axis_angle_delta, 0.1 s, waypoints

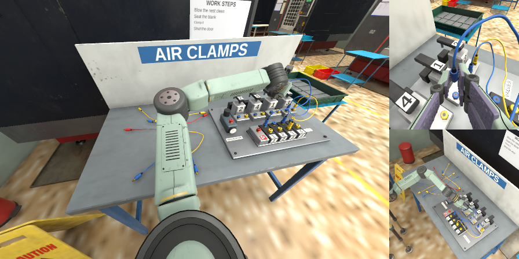R 794 -466 180, 54 -64 -55, -78 -63 -3, 12. Base. Head -4 44. Camera 238 -6 493, 72 -5 -69, -7 -100 0

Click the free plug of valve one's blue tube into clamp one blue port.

position: 0.2 -0.3 -1.7; rotation: -0.42 -0.91 0.07 0.2; gripper: 0.0
base: 0.0 0.0 0.0
head: -0.3 -0.7
